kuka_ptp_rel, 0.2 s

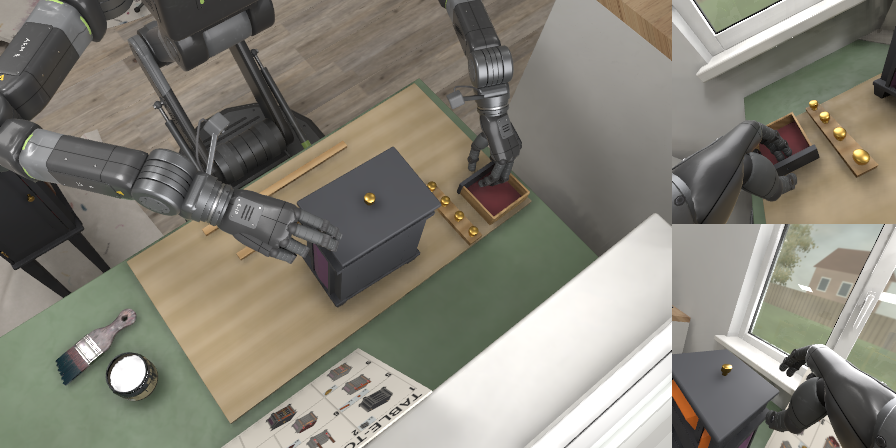R joints 97 58 -85 94 93 -25 17, 619 -188 1088, 35 50 -79, 79 29 53, 60, tips 15 9 125, 24 84 125, 7 84 126, -10 40 66, -22 39 59. L joints 51 41 -44 85 51 -60 34, 605 236 816, 0 -26 -97, -100 0 0, 24, tips 14 -27 125, 24 -67 126, 7 -66 125, -10 -40 66, -22 -39 59. Torso joints 256. Base. Camera 926 -383 1887, -34 26 -90, 59 80 1

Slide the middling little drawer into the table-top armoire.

R: GRIP(60.3)
L: GRIP(17.2)
L: SET_thumb({thumb_x 0.9, thumb_y -7.0, thumb_z 0.0})
L: SET_index({index_x 0.0, index_y 7.2, index_z 0.0})
L: SET_middle({middle_x 0.0, middle_y 5.0, middle_z 0.0})
